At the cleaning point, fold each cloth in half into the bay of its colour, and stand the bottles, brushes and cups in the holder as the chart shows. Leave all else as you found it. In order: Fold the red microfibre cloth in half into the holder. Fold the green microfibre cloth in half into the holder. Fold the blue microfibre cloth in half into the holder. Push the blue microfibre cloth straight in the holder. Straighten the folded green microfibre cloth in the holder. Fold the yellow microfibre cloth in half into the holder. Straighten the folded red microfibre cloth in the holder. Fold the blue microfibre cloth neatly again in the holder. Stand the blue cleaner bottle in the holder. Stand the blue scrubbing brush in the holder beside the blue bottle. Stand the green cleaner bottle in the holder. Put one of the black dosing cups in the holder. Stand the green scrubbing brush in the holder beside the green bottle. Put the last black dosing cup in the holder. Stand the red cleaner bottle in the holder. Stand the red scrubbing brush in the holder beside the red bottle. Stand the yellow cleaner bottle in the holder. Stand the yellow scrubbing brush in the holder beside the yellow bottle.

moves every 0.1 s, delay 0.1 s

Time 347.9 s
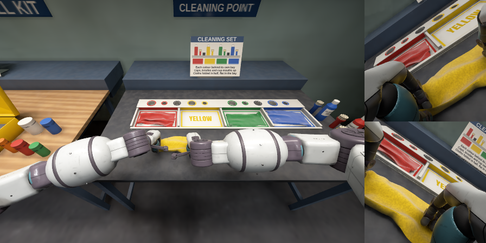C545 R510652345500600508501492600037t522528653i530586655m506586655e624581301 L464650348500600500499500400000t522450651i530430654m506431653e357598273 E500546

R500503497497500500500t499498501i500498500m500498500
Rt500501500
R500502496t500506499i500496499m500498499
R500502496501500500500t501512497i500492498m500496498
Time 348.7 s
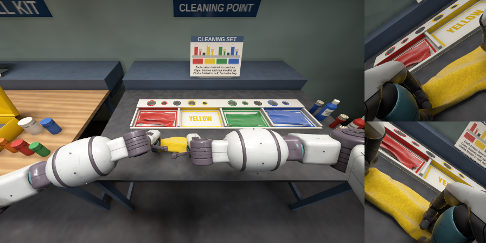C545 R510653343500600505501495600012t523545650i530575652m506579653e624581300 L464650348500600500499500400000t522450651i530430654m506431653e357598273 E500546

R499500497502500500500t498489504i500505503m500501502
R500500497t498491504i500503503m500499502
R500500496t499495503i500501502m500498501
R500501497501500500500t500498501i500499500m500499500
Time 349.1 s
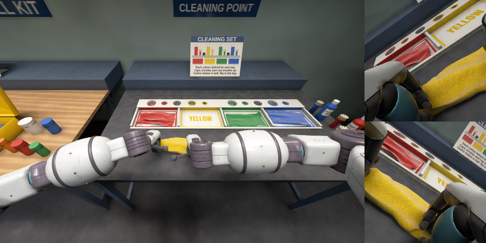C545 R510653343500600507501493600014t522542652i530576655m506578654e624582300 L464650348500600500499500400000t522450651i530430654m506431653e357598273 E500546

Rt501508498i500493498m500496499
Rt502515495i500488496m500494498
Rt502516495
Rt501510497
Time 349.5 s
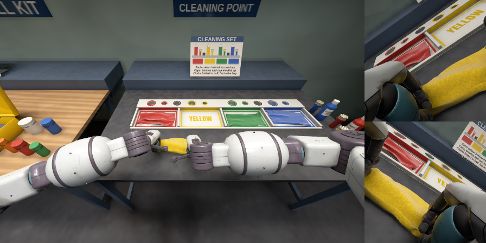C545 R510653342500600508501492600000t523550650i530569653m506572653e624582300 L464650348500600500499500400000t522450651i530430654m506431653e357598273 E500546

Rt500507498
Rt500508498i499493498
Rt501511496i499491497m500497499
Rt501512496m500496499
Ri500490497
Rt501513495i500489496
Rm501496498
Ri500489496
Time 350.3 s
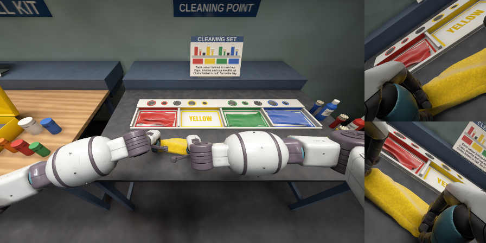C545 R510653342500600508501492600000t522552651i529569654m506570653e624582300 L464650348500600500499500400000t522450651i530430654m506431653e357598273 E500546

hold
Rt501513495m500496499
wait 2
Ri499489496
R500500500499500500500m500496498 L500499500
R500498501 L500497500
R500495501498500500500t502513495e500493504 L500495500
R500491501497500500500 L500492500
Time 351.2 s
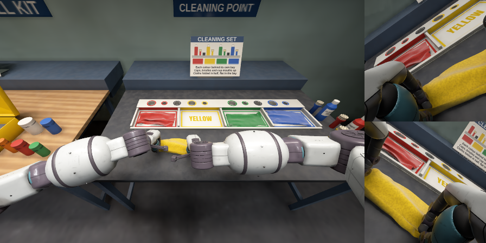C545 R510652342500600507501493600000t522553650i530568654m506568653e624582300 L464649348500600500499500400000t522450651i530430654m506431653e357598273 E500546

R500488502496500500500 L500490500500499501500
R500488502496500500500i500491496 L500488500
R500489502496500500500 L500490500
R500491501497500500500 L500492500
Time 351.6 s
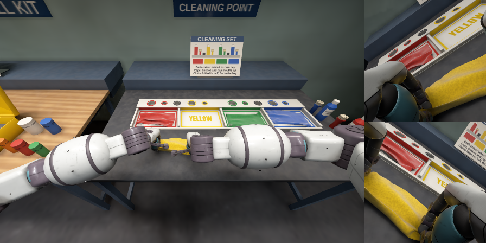C545 R510648342500600502501498600000t522555650i530566653m506568652e625578301 L464645348499600500500500400000t522450651i530430654m506431653e358597275 E500546

R500494501498500500500 L500495499
hold
R500499500
L500500500
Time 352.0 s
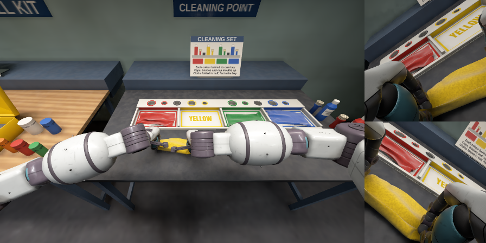C545 R510646342500600500501500600000t521555650i531566653m506568652e625577302 L464643347499600500500500400000t522450651i530430654m506431653e357597275 E500546

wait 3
R502494502 L501494501
R503486503 L503487501
R505476505e505484502 L505479502e502492510
R506472506e506480503 L506474503
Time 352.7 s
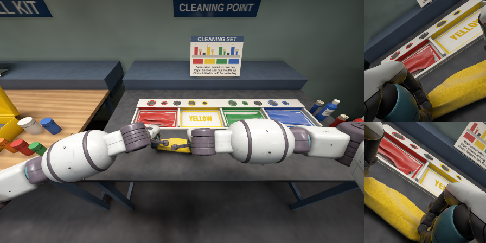C545 R511642343500600500501500600000t521555650i531566653m506568652e626575302 L464640348499600500500500400000t522450651i530430654m506431653e358596276 E500546

R508468508e508479501 L508471505500501499500
R509470508e509482499 L510472505
R512472509e511482496 L512474506
R516475511e513484493 L516476507
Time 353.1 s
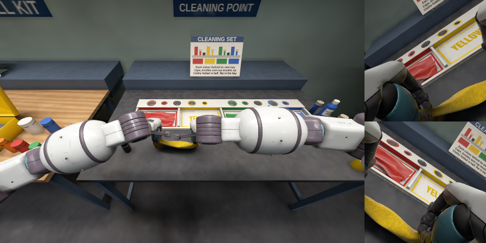C545 R514630346500600500501500600000t521555650i531566653m506568652e629568302 L468629350501600500499500400000t522450651i530430654m506431653e360593281 E500546

R520479512e516484490 L520479509
R524481514e518484487 L523481511
R525483514e519484485 L525483512
R525483514 L525484512
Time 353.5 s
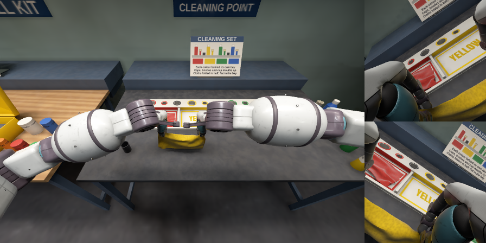C545 R522622351500600500501500600000t521555650i531566653m506568653e635561298 L476620353501600500499500400000t522450651i530430654m506431653e367593290 E500546

R521487512 L521487509
R516491509 L516491507
R508495505 L508495504
L503498502500500500500
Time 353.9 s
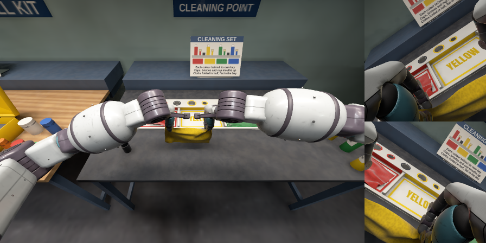C545 R530617356500600500501500600000t521555650i531566653m506568653e640557293 L484616357500600500499500400000t522450651i530430654m506431653e375593299 E500546

hold
hold
hold
R501500500
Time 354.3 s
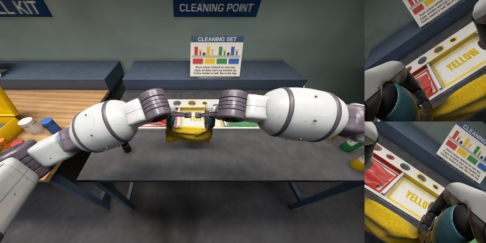C545 R530617356500600500501500600000t521555650i531566653m506568653e641557293 L484616357500600500499500400000t522450651i530430654m506431653e377593299 E500546

hold
hold
hold
R504501501 L504501501
